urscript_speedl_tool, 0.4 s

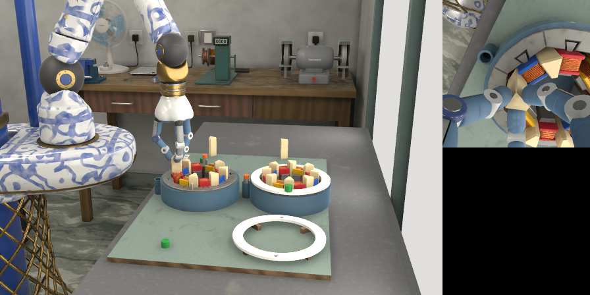R -115 414 1212, -1 100 -1, 99 0 -17, 11, tips 0 -13 146, 13 7 147, -11 7 146. Base. Camera 528, 0 31 95, 100 1 0

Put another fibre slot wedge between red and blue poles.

speedl(in_tool([-0.001, -0.001, 0.024, 0.00, 0.00, 0.00]), a=5)
rq_move(255)
set_thumb([0.000, 0.008, -0.005])
set_index([-0.009, -0.003, -0.006])
set_middle([0.007, -0.003, -0.005])
set_base([0.000, 0.000, 0.000])
